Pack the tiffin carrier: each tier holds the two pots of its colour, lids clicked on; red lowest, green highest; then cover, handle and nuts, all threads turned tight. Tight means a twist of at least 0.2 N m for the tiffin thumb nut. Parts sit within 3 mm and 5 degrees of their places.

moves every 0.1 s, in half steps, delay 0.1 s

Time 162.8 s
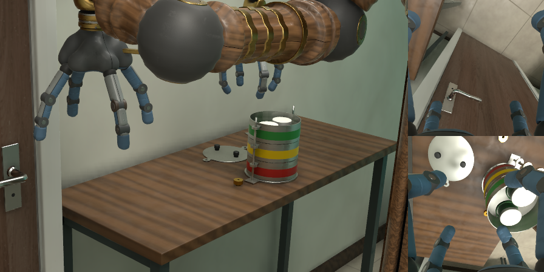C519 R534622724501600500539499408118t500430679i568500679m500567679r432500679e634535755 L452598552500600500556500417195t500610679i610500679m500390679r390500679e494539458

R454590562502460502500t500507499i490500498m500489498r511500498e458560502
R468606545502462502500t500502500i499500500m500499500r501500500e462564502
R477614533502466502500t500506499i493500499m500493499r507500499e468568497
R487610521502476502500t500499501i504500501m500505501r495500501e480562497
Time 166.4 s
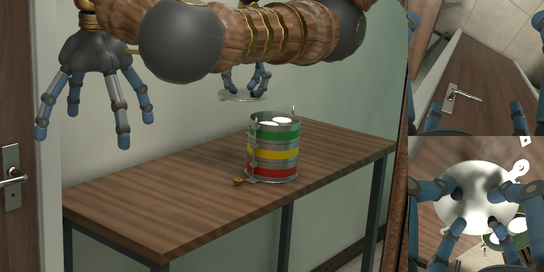C519 R533620727499600500573501432092t500445679i536500674m500557679r464500674e632537755 L452598552500600500556500417195t500610679i610500679m500390679r390500679e494540458

R575472413498498498500t500517495i495500498m500474493r504500498e536476497
R577496411498498498500t500518495r505500498e534492499
R571518417e526508501
R559532430t500517495i499500500m500475493r501500500e512516502
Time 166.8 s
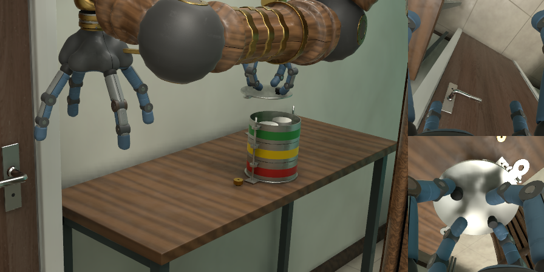C519 R549616708499600501574501433091t500445679i533500673m500556679r467500673e641531754 L452598552500600500556500417195t500610679i610500679m500390679r390500679e494539458

R540534452t500516496i502500501m500476494r498500501e502518502
R525528473t500515496i503500501m500477494r497500501
R512514488i503500501m500478494r497500501
R506504496t500514496i503500501m500479495r497500501
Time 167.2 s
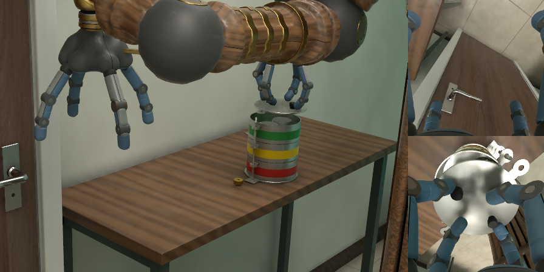C519 R556623699500600500574500433092t500445679i534500674m500556679r466500674e643534754 L452598552500600500556500417195t500610679i610500679m500390679r390500679e494540458

Rt500515496i501500500m500478494r499500500
Rt500516496i499500500m500476494r501500500
Rt500517495i497500499m500475493r503500499
R498500502m500474493
R496502506m500475493
